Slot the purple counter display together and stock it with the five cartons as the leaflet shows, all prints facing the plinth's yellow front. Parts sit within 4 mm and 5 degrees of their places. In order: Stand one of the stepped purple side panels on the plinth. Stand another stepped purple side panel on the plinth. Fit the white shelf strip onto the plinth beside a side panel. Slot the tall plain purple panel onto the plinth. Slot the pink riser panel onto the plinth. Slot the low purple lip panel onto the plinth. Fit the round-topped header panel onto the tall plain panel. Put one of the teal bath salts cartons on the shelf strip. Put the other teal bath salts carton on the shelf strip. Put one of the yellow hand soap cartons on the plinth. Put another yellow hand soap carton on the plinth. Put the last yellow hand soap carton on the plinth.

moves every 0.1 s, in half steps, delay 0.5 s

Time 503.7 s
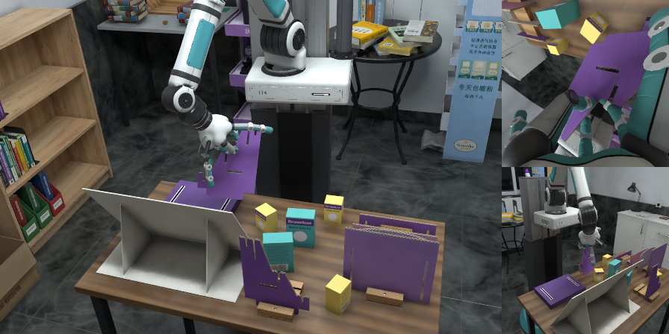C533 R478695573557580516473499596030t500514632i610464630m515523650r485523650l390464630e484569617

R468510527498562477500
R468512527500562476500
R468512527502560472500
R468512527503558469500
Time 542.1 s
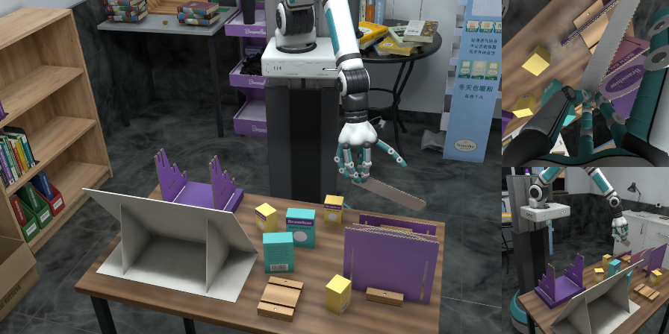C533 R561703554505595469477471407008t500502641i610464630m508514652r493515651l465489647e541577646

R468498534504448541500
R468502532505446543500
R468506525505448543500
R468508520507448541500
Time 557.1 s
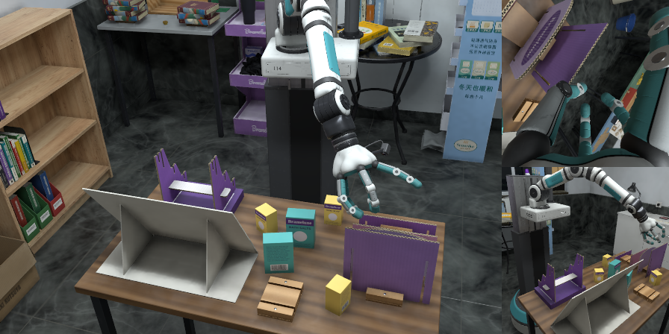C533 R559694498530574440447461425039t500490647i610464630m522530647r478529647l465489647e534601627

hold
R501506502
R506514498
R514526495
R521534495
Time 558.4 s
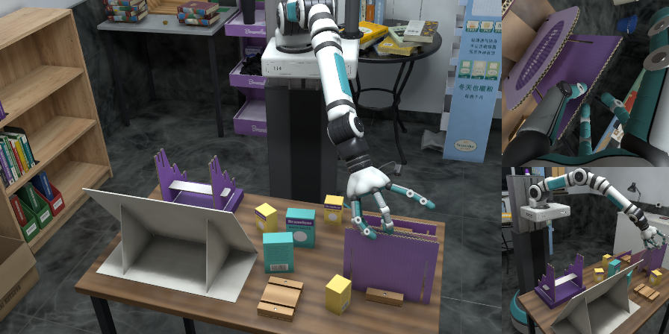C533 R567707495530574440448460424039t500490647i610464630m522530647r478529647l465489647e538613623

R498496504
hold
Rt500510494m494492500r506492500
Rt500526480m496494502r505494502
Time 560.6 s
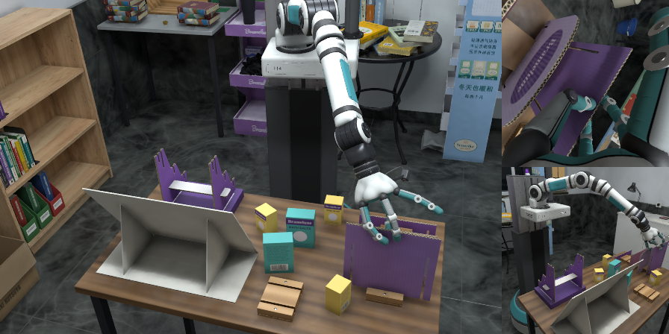C533 R570705494531574440448461424031t500515629i610464630m514524650r486523649l465489647e539613623

R406422554499498506500t500507489
R404430555498494511500t500511485
R402434559499490513500
R401438564499488513500
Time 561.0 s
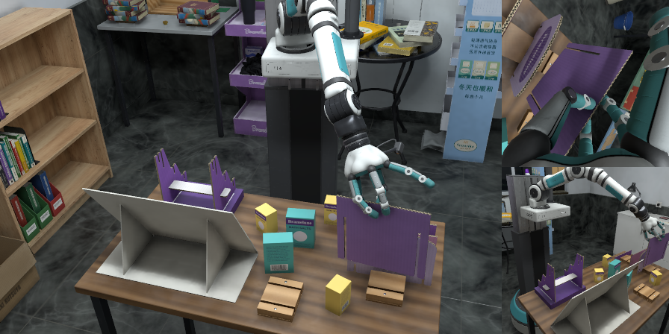C533 R563688499531574440440466427028t500512630i610464630m514523650r486522649l465489647e536601627

R400444570500490510500
R401450574502492506500
R404456579504494502500
R403458582504494502500
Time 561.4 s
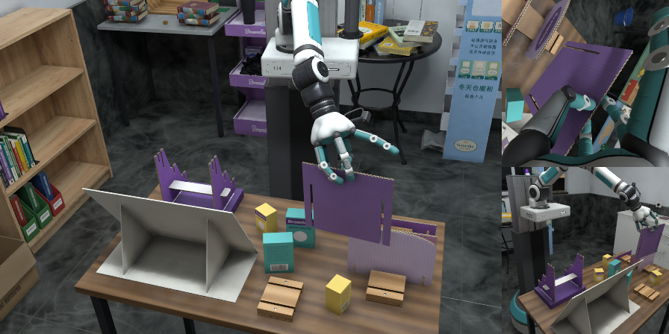C533 R543672510529575440443463426027t500513627i610464630m514523650r486521649l465489647e528584639

R403462585503494500500
R403464585503496498500
R403466585
R402468583502498499500
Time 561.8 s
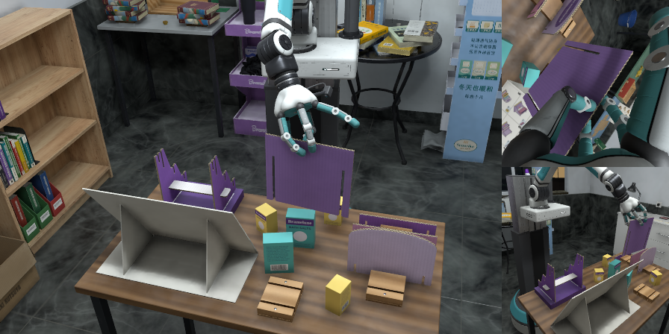C533 R520660526529576442451460423028t500514626i610464630m513523650r486521649l465489647e519570654

R399470582500496500500
R398474581498496501500
R396476582497498500500
R396480582497500500500
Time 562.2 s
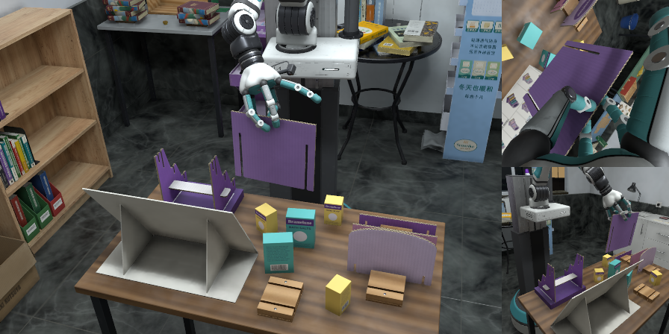C533 R500652544531577444452461421028t500514626i610464630m513523650r486521649l465489647e514563667

R395480580497500500500
R397484579497502500500
R395488580496504498500
R397496576498506497500
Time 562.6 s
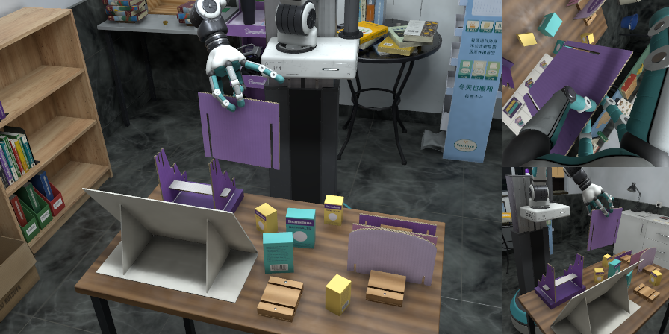C533 R478646561532576443454460421028t500514626i610464630m513523650r486521649l465489647e509560676

R409520566500508497500
R429544552502508499500
R461550532
R488544514500502500500
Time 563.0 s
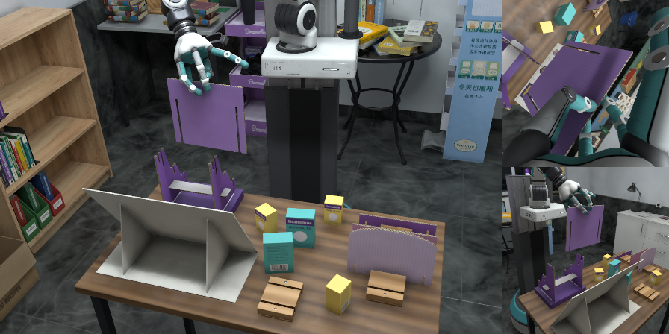C533 R456643578532574440452458423028t500514626i610464630m513523650r486521649l465489647e504560682

R501526502
R503508500
hold
hold
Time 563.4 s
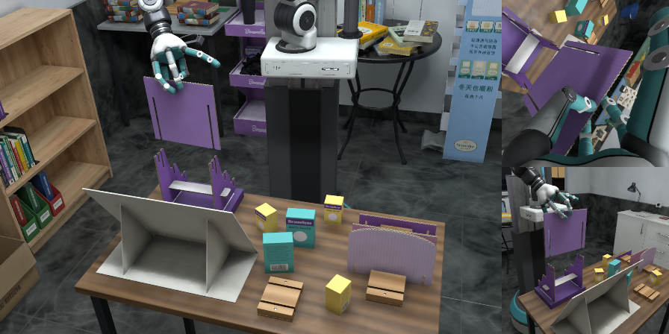C533 R441650589530573439448459425028t500514626i610464630m513523650r486521649l465489647e497562682

hold
hold
R504498502
hold
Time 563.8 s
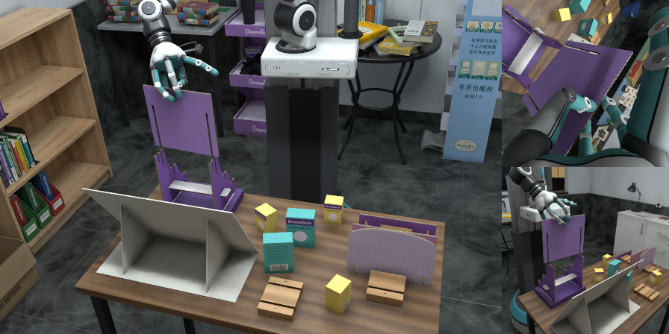C533 R441654589530573439447459425028t500514626i610464630m513523650r486521649l465489647e495563681

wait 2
R500498503498490501500
R498500501494482502500
R498504501496486501500
R500510503
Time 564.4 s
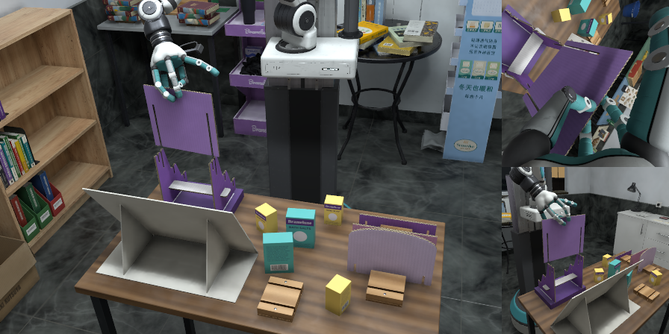C533 R441654589530573439447459425028t500514626i610464630m513523650r486521649l465489647e496563682

R501514504
R501520504
R501528502
R501538502
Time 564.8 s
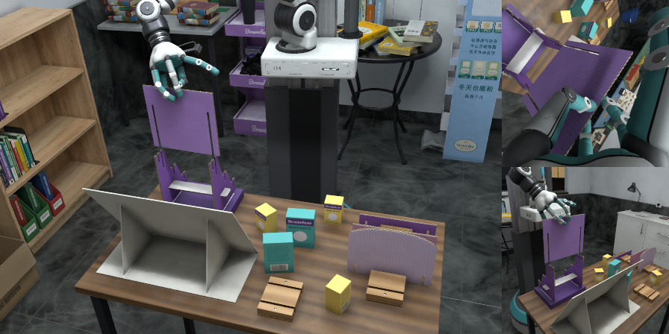C533 R441654589534572440454457422028t500514626i610464630m513523650r486521649l465489647e493564680

R502542503
R502544503
R502544503
R501544502
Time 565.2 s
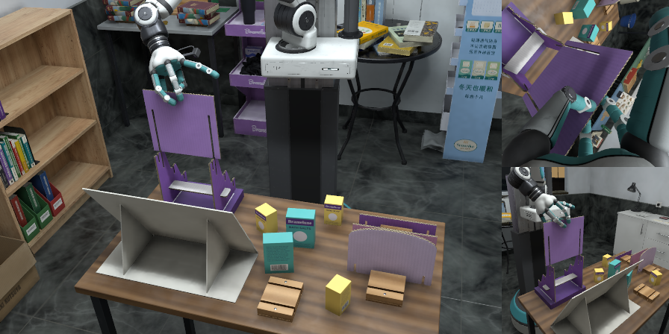C533 R441658589535572440454457422028t500514626i610464630m513523650r486521649l465489647e491566679

R501558502
R502572503
R502582503
R502578503
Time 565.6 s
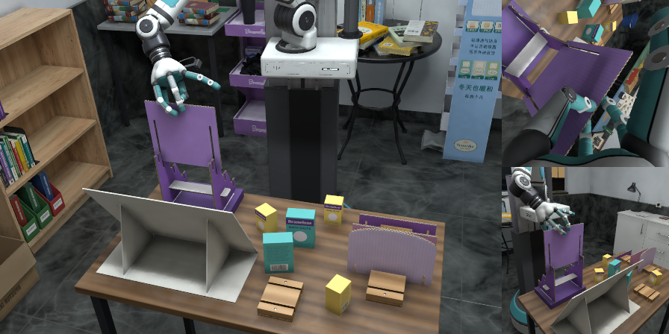C533 R441668589535572440454457422028t500514626i610464630m513523650r486521649l465489647e488568677

R502560503
R501540502
R501538502
R502544503
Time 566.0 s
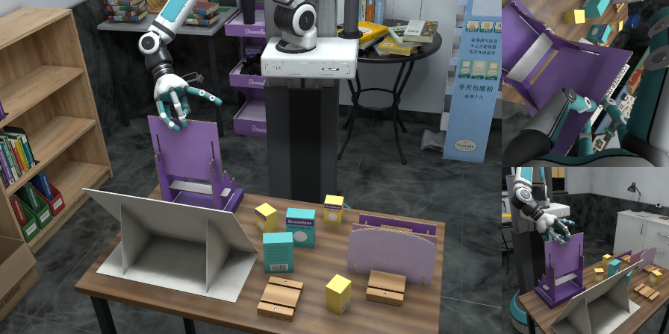C533 R441681589535572440454457422028t500514626i610464630m513523650r486521649l465489647e482574672

R502550503
R501548502
R501534502
R501518502
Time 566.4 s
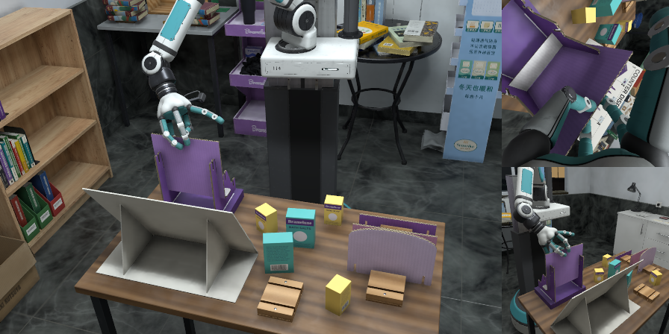C533 R441694589535572440454457422028t500514626i610464630m513523650r486521649l465489647e478579669

R501506502
hold
hold
Rt500493508m506508501r494508501
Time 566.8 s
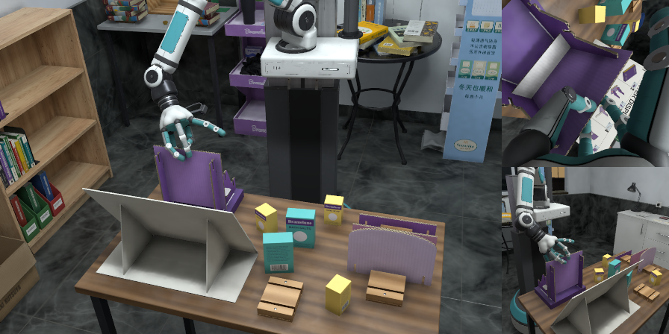C533 R441705589535572440454457422028t500514626i610464630m513523650r486521649l465489647e474584666

Rt500476518m505507500r495506499
Rt500473521m505506499r495506499
Rt500475515m505506499r495507499
Rt500493505m504503498
Rt500501500r497504499
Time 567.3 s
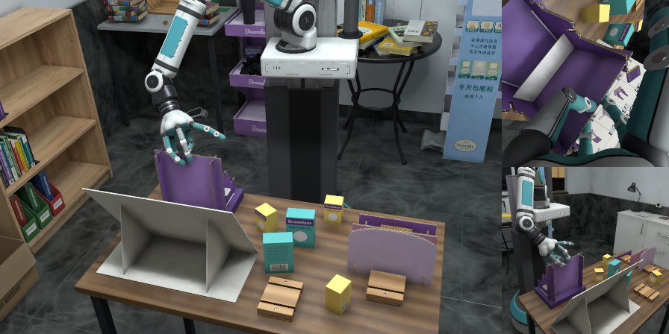C533 R441706589535572440454457422028t500514626i610464630m513523650r486521649l465489647e474585666

Rt500505499m502500498
Rm502500499
Rr499500499
hold
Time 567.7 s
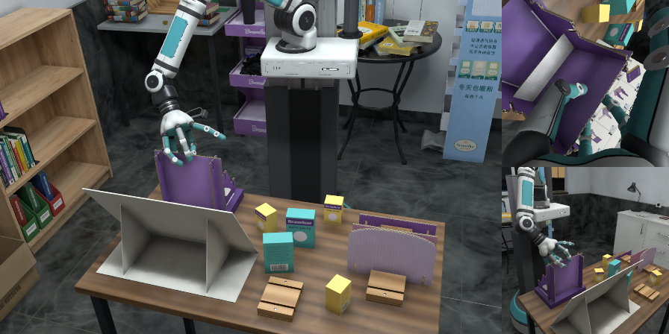C533 R441706589535572440454457422041t500486647i610464630m519531649r480529648l465489647e474585666

hold
R489480505
R477458509
R469444512
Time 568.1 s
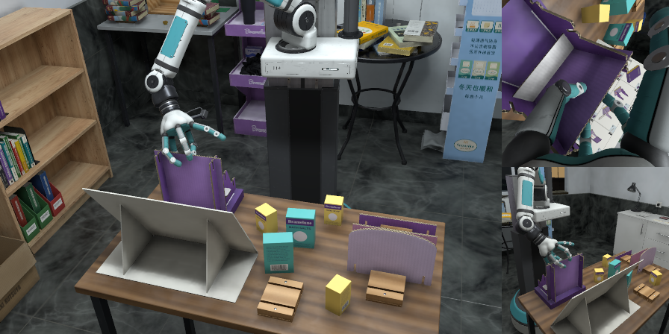C533 R441706589535572440454457422042t500490646i610464630m522531647r478531647l465489647e474585666

R466442511
R465440512
R470440509
R505440494497498500500
R546444475496498498500
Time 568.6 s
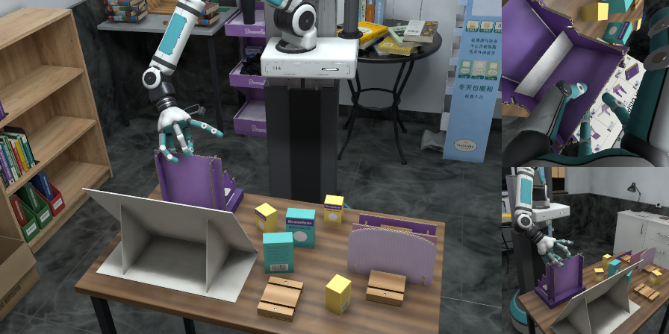C533 R437701590535572440454457422042t500490646i610464630m523531647r477531647l465489647e474582669

R586468459495500496500
R612492451494504495500
R623506449494506495500
R624508450495506493500
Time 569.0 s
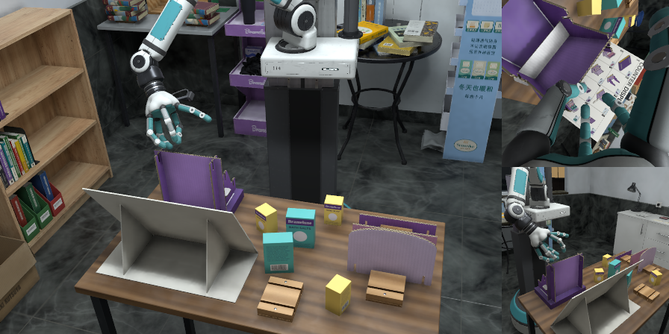C533 R431688591535572440454457422042t500490646i610464630m523531647r477531647l465489647e477578672

R623512449498506494500
R622516447498506494500
R622518447498504494500
R620522448500504493500
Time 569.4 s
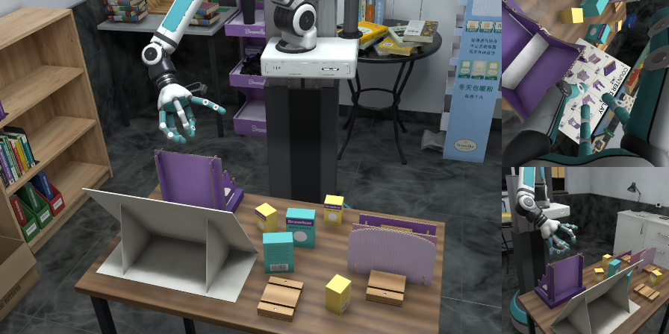C533 R450683582536568437452456424042t500490646i610464630m523531647r477531647l465489647e487572670

R619524447501504494500
R616524443499504496500
R616524443500504497500
R615526444502502496500
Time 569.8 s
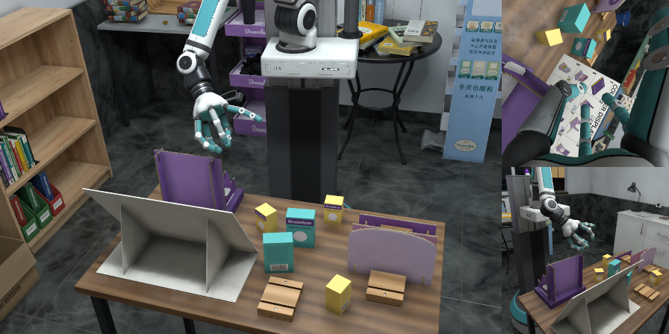C533 R473686572536566434447456427042t500490646i610464630m523531647r477531647l465489647e495570666

R614528443500502497500
R613530441502502499500
R613532441502502499500
R614534443
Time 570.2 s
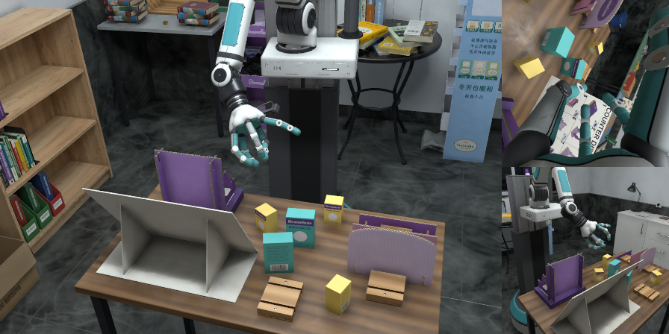C533 R501692558536565433443459429042t500490646i610464630m523531647r477531647l465489647e507572656

R617534450500498497500
R617534458501496494500
R611542467501496494500
R601548474499496496500
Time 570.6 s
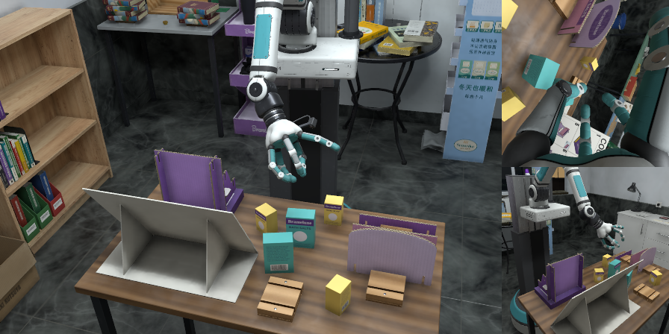C533 R523698547536566434441461429042t500490646i610464630m523531647r477531647l465489647e515575648

R574546480499496496500
R547538487
R518520495
R504504499
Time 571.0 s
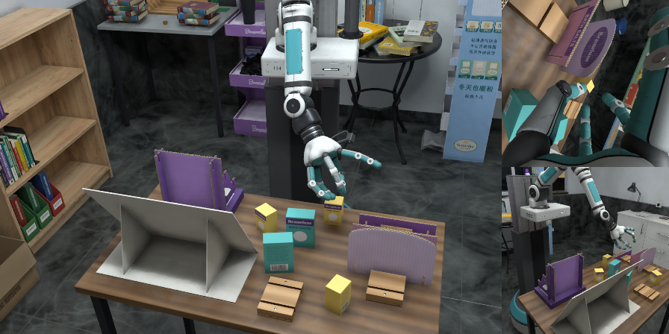C533 R548706535538566435441463428042t500490646i610464630m523531647r477531647l465489647e527584639

hold
hold
hold
hold
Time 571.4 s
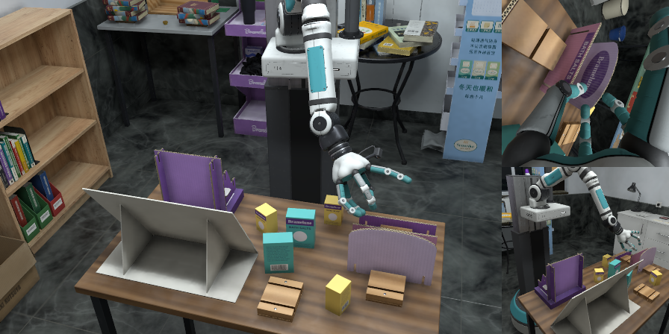C533 R566717530541566437442465426042t500490646i610464630m523531647r477531647l465489647e535594631

R497498502
R494498502
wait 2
R500496503
R501498502
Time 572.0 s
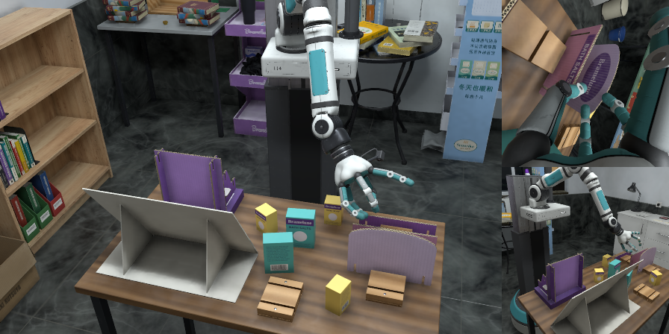C533 R566717530541565437442465426042t500490646i610464630m523531647r477531647l465489647e535594631

R506502501
R512510499498500501500
R523522494
R532536490
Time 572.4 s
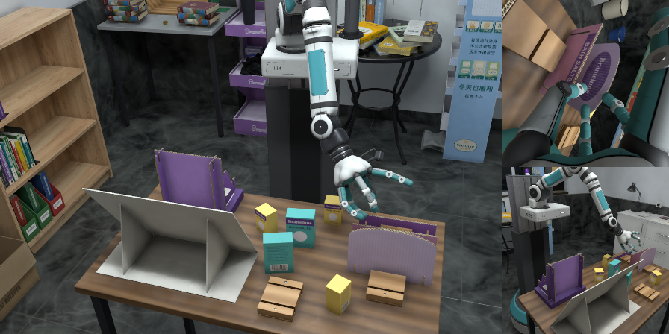C533 R566717530541565437442465426042t500490646i610464630m523531647r477531647l465489647e535594631

R538544491
R539544490
R538542488
R535540490
